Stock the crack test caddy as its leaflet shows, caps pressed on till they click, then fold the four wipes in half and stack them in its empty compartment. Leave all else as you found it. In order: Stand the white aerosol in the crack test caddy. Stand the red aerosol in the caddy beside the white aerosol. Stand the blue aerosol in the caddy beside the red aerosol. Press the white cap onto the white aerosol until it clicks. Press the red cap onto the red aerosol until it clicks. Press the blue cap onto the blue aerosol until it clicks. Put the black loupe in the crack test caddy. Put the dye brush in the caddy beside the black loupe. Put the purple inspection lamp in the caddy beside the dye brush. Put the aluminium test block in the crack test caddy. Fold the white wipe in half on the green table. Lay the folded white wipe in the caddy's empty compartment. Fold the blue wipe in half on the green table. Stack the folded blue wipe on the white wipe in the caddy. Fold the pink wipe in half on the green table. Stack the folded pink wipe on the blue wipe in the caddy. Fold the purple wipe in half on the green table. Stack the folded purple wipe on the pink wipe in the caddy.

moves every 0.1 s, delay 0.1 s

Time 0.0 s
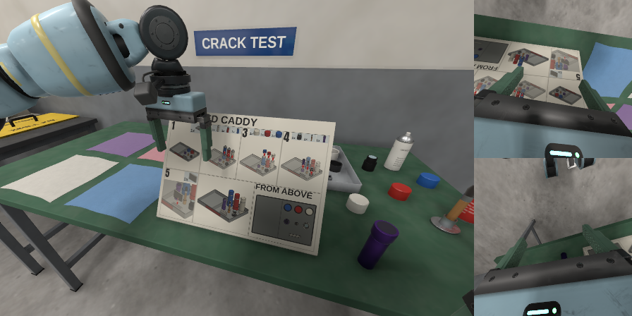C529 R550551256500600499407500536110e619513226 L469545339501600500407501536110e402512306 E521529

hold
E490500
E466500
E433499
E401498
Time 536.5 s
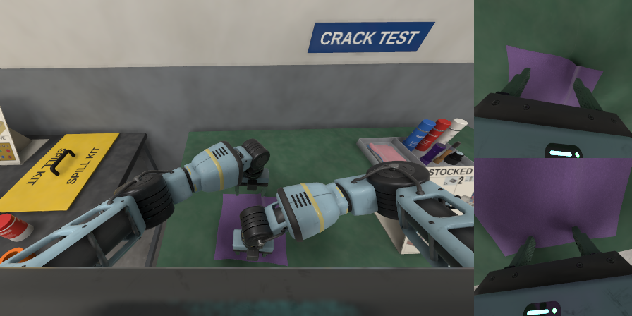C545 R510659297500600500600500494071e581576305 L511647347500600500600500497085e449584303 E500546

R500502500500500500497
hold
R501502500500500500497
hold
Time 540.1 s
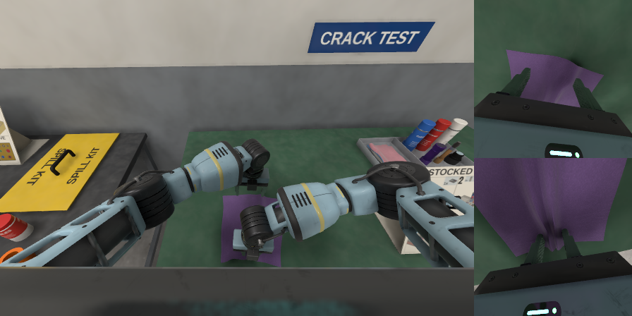C545 R510659298500600500600500494033e581576305 L511647347500600500600500497085e449584303 E500546

R500502500500500500497
hold
R500502499500500500497
hold
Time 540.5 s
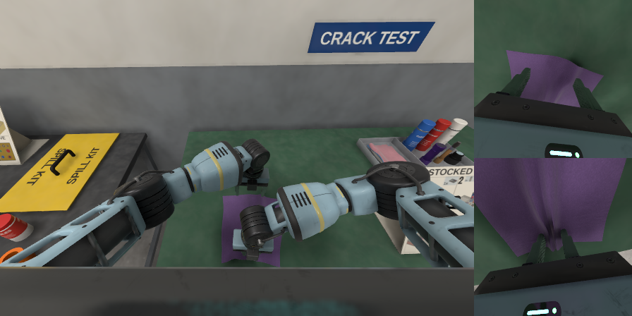C545 R510659298500600500600500494031e581576305 L511647347500600500600500497085e449584303 E500546

R501502500500500500497
hold
R501502500500500500497
L500501500500500500496
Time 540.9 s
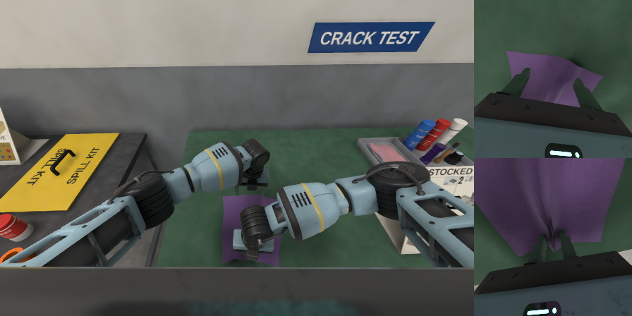C545 R510659298500600500600500494025e581576305 L511647347500600500600500497085e449584303 E500546

R500502500500500500497 L501504500500501500500
L502509500500501500496
R500502499500500500497 L503512500500501500500
L503513501500501500497
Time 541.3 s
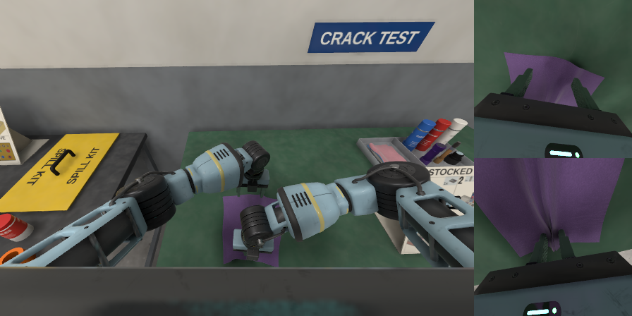C545 R510659298500600500600500494021e581576305 L512650347500600500600500496077e450584302 E500546

R500502500500500500497 L503513500500502500500
L502512500
R501502500500500500497 L502510500
L502508501
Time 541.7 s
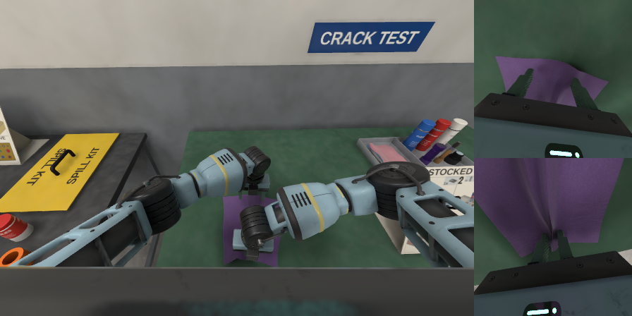C545 R510659298500600500600500494016e581576305 L513655348500600500600500494074e453586301 E500546

R500502499500500500497 L502508501
L501507500
R500502500500500500497 L501506499
L500505500
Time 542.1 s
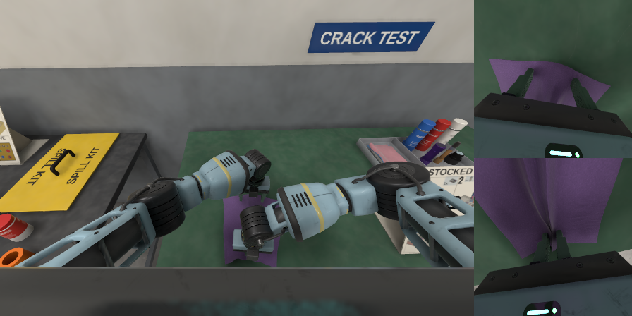C545 R510659297500600500600500493012e581577305 L514658348500600500600500494074e455586300 E500546

R501502500500499500497 L500504500
hold
R501502499500500500497 L500503500500500500500
hold
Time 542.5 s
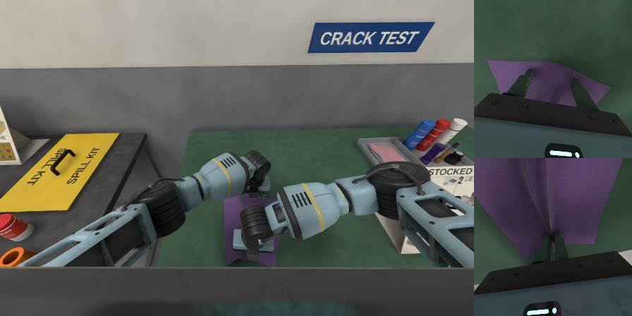C545 R510659298500600500600500494005e581576305 L514659348500600500600500494074e456587300 E500546

hold
L500502500
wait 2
L500501500500500501497
hold
L499502500500500501497
